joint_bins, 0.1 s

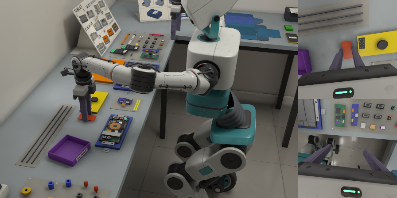R joints 158 79 -120 122 -59 115 -134, 285 -360 963, 0 0 -100, 0 -100 0, 128. L joints 120 50 -123 82 110 -85 29, 517 358 835, -1 1 -100, 6 -100 -1, 34. Torso joints 195. Base. Camera -58 1503 1726, 21 -82 -54, -96 -26 2

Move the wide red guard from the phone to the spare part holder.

128 128 128 128 128 128 128 255 128 128 128 127 128 128 128 48 128 128 128 128
